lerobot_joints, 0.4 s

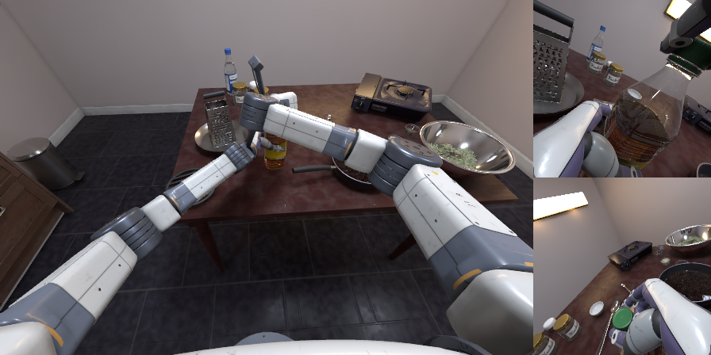R joints 74 14 -75 81 6 -96 155, 746 -83 265, 85 17 -50, 19 -98 0, 12, tips 16 27 124, 15 64 125, 6 45 62, -10 41 57, -22 41 51. L joints 52 9 -62 63 14 -25 109, 740 -87 110, 30 -84 -45, -94 -33 0, 72, tips 15 -3 125, 21 -89 126, 4 -90 125, -13 -93 121, -28 -88 110. Torso joints 661. Base. Camera 128 -5 610, 66 -5 -75, -7 -100 0
{"right_j1.pos": 73.8, "right_j2.pos": 14.2, "right_j3.pos": -74.9, "right_j4.pos": 80.6, "right_j5.pos": 5.7, "right_j6.pos": -95.9, "right_j7.pos": 154.7, "right_grip.pos": 13, "right_thumb_x.pos": 15.5, "right_thumb_y.pos": 27.2, "right_thumb_z.pos": 123.7, "right_index_x.pos": 15.1, "right_index_y.pos": 64.3, "right_index_z.pos": 124.6, "right_middle_x.pos": 6.3, "right_middle_y.pos": 44.6, "right_middle_z.pos": 62.3, "right_ring_x.pos": -10.2, "right_ring_y.pos": 41.1, "right_ring_z.pos": 56.5, "right_little_x.pos": -21.5, "right_little_y.pos": 40.8, "right_little_z.pos": 51.2, "left_j1.pos": 52.2, "left_j2.pos": 9.3, "left_j3.pos": -61.5, "left_j4.pos": 63.4, "left_j5.pos": 14.3, "left_j6.pos": -24.9, "left_j7.pos": 109.5, "left_grip.pos": 75, "left_thumb_x.pos": 14.9, "left_thumb_y.pos": -2.7, "left_thumb_z.pos": 124.6, "left_index_x.pos": 21.2, "left_index_y.pos": -89.4, "left_index_z.pos": 125.8, "left_middle_x.pos": 4.2, "left_middle_y.pos": -90.1, "left_middle_z.pos": 124.9, "left_ring_x.pos": -12.6, "left_ring_y.pos": -92.6, "left_ring_z.pos": 121.4, "left_little_x.pos": -27.7, "left_little_y.pos": -88.3, "left_little_z.pos": 109.5, "t1.pos": 661.0, "forward.pos": 0.0, "left.pos": 0.0, "turn_left.pos": 0.0}

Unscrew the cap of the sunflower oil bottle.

{"right_j1.pos": 73.0, "right_j2.pos": 32.8, "right_j3.pos": -74.5, "right_j4.pos": 91.7, "right_j5.pos": 19.7, "right_j6.pos": -57.0, "right_j7.pos": 135.3, "right_grip.pos": 1, "right_thumb_x.pos": 17.7, "right_thumb_y.pos": 60.2, "right_thumb_z.pos": 110.8, "right_index_x.pos": 20.7, "right_index_y.pos": 33.6, "right_index_z.pos": 110.8, "right_middle_x.pos": 6.3, "right_middle_y.pos": 45.4, "right_middle_z.pos": 62.6, "right_ring_x.pos": -10.2, "right_ring_y.pos": 43.3, "right_ring_z.pos": 55.3, "right_little_x.pos": -21.5, "right_little_y.pos": 41.8, "right_little_z.pos": 50.5, "left_j1.pos": 52.3, "left_j2.pos": 9.3, "left_j3.pos": -61.6, "left_j4.pos": 63.2, "left_j5.pos": 14.2, "left_j6.pos": -24.9, "left_j7.pos": 109.3, "left_grip.pos": 59, "left_thumb_x.pos": 16.8, "left_thumb_y.pos": -58.4, "left_thumb_z.pos": 109.8, "left_index_x.pos": 20.3, "left_index_y.pos": -69.2, "left_index_z.pos": 125.8, "left_middle_x.pos": 4.0, "left_middle_y.pos": -74.5, "left_middle_z.pos": 123.3, "left_ring_x.pos": -12.0, "left_ring_y.pos": -84.1, "left_ring_z.pos": 121.7, "left_little_x.pos": -27.8, "left_little_y.pos": -89.1, "left_little_z.pos": 109.6, "t1.pos": 661.5, "forward.pos": 0.0, "left.pos": 0.1, "turn_left.pos": 0.0}
